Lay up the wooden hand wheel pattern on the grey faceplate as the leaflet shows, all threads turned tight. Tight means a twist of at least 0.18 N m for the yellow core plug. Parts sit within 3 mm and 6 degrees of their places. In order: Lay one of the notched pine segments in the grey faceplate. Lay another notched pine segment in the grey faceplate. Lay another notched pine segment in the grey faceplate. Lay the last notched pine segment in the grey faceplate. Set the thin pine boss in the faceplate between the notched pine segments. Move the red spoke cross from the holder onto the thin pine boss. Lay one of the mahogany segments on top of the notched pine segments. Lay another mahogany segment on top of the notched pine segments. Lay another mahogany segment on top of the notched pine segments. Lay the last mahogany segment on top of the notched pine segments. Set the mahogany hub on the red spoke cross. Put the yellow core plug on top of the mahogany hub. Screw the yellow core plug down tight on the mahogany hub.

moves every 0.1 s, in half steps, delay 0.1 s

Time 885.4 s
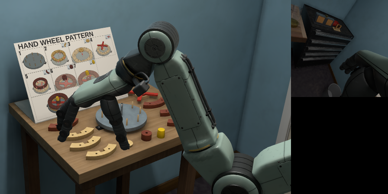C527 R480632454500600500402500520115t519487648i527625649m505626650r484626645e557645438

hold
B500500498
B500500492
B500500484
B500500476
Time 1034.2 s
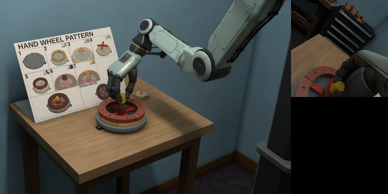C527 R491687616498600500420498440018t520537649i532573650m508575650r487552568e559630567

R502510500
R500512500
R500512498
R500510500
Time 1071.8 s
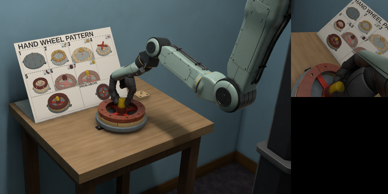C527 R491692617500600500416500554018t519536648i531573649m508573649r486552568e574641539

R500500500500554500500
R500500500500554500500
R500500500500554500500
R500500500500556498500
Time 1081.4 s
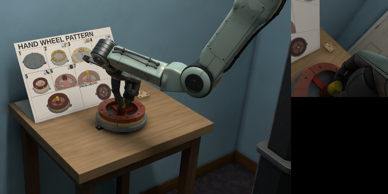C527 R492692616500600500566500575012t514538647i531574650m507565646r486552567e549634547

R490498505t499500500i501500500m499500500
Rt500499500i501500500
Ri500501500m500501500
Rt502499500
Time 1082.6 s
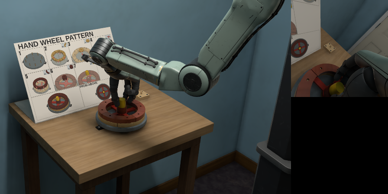C527 R491692617500600500566500575034t519530648i531582650m508583650r487550576e548633548

R513464489507488507500t500492500i500508500m500507500r500499502
R518446482511484511500
R524438475515480513500t500497500
R527436473518478514500
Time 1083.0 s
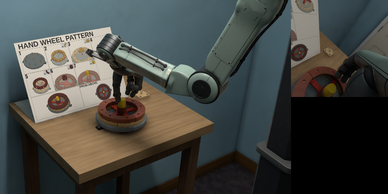C527 R493684614494600505560499580048t519523648i531590650m508590650r487548580e556637542

R529444473520476514500
R529462473522474514500
R529480473521474512500
R527492473521478512500
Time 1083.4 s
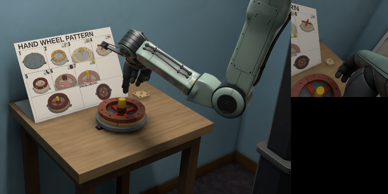C527 R499672609481597518545492589050t519521648i531590650m508591650r487548580e574642532

R522500478519482510500
R515502484513486507500
R507502491508492503500
R504502496504496502500
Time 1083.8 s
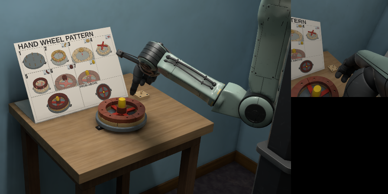C527 R504670605472592527532483593050t519521648i531590650m508591650r487548580e589643524

hold
hold
hold
hold
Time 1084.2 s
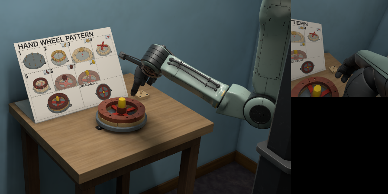C527 R504671604470591528531481593050t519521648i531590650m508591650r487548580e592643523

hold
hold
hold
hold
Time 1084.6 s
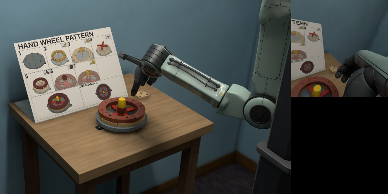C527 R504671604471591528531481593050t519521648i531590650m508591650r487548580e592643523

hold
hold
hold
hold
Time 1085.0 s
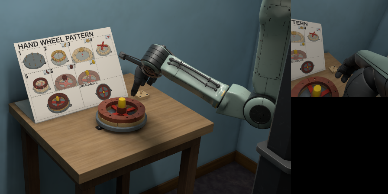C527 R504671604471591528531481593050t519521648i531590650m508591650r487548580e592643523

done
